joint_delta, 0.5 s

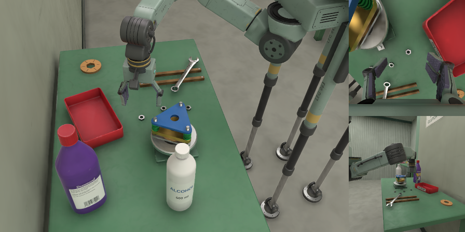R joints 52 110 -84 105 -69 90 -9, 697 29 85, 0 0 -100, 90 -44 0, 92. Torso joints 512. Base. Camera 847 765 816, -22 -64 -73, -95 31 2

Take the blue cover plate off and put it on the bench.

R422539596482564583861524 T499 B500500500
